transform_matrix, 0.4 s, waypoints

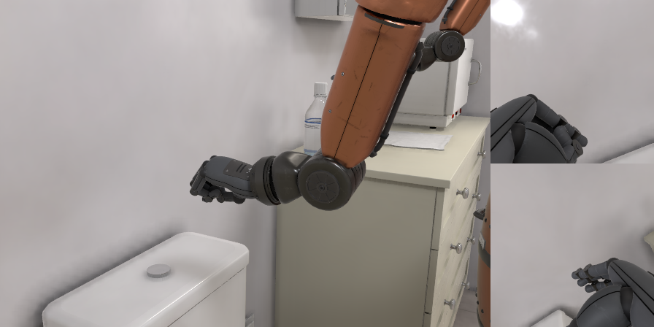R 492 -109 1126, 35 92 -16, 85 -38 -36, 81, tips 13 -10 103, 18 89 104, 3 90 105, -11 90 102. L 552 357 964, 65 -22 -73, -76 -28 -59, 0, tips 18 -37 68, 15 -40 104, 5 -37 62, -8 -33 56. Camera 150 931 1196, 49 -84 -25, -86 -51 0
right matrix: 0.387 0.853 0.351 0.492 0.008 -0.383 0.924 -0.109 0.922 -0.355 -0.155 1.126; gripper: 0.081; thumb: 0.013 -0.010 0.103; index: 0.018 0.089 0.104; middle: 0.003 0.090 0.105; ring: -0.011 0.090 0.102
left matrix: 0.080 -0.757 0.649 0.552 -0.934 -0.284 -0.216 0.357 0.348 -0.589 -0.730 0.964; gripper: 0.000; thumb: 0.018 -0.037 0.068; index: 0.015 -0.040 0.104; middle: 0.005 -0.037 0.062; ring: -0.008 -0.033 0.056

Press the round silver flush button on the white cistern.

right matrix: 0.387 0.853 0.350 0.492 0.008 -0.383 0.924 -0.110 0.922 -0.355 -0.155 1.125
left matrix: -0.043 -0.793 0.608 0.659 -0.996 0.081 0.036 0.332 -0.078 -0.604 -0.793 0.860; index: 0.014 -0.040 0.105
